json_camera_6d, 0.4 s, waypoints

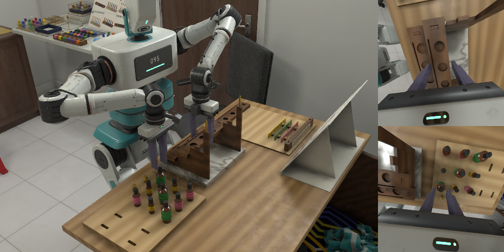R -104 126 1379, 3 86 51, -60 42 -68, 34. L 50 46 1539, 4 86 51, 80 28 -53, 69. Base. Camera 922, -3 -86 -51
{"right": {"position": [-0.104, 0.126, 1.379], "rotation": [0.799, 0.283, -0.531, -0.601, 0.421, -0.680], "gripper": 0.034}, "left": {"position": [0.050, 0.046, 1.539], "rotation": [0.603, -0.422, 0.677, 0.797, 0.281, -0.535], "gripper": 0.069}, "base": [0.000, 0.000, 0.000]}

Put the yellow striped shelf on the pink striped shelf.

{"right": {"position": [-0.104, 0.126, 1.378], "rotation": [0.799, 0.283, -0.531, -0.601, 0.421, -0.680], "gripper": 0.034}, "left": {"position": [0.050, 0.029, 1.532], "rotation": [0.607, -0.421, 0.674, 0.794, 0.284, -0.537], "gripper": 0.069}, "base": [0.000, 0.000, 0.000]}
